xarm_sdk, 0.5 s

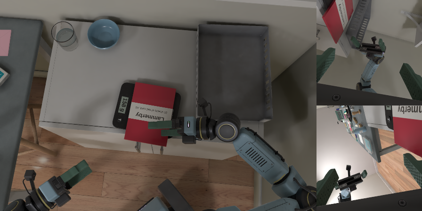R 312 -322 144, 62 72 -32, -23 -23 -95, 110. L 353 -83 186, -1 -99 -16, 0 -16 99, 110. Camera 193 -225 1084, 19 -15 -97, -63 -78 0
right.set_servo_cartesian([312.4, -321.8, 144.0, -108.8, 1.6, -41.1])
right.set_gripper_position(850)
left.set_servo_cartesian([352.7, -83.2, 186.3, 99.1, 0.4, -0.7])
left.set_gripper_position(847)

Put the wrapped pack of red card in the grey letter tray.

right.set_servo_cartesian([262.5, -332.1, 99.1, -101.7, 0.8, -60.9])
left.set_servo_cartesian([352.7, -83.0, 186.5, 99.2, 0.4, -0.7])
left.set_gripper_position(850)
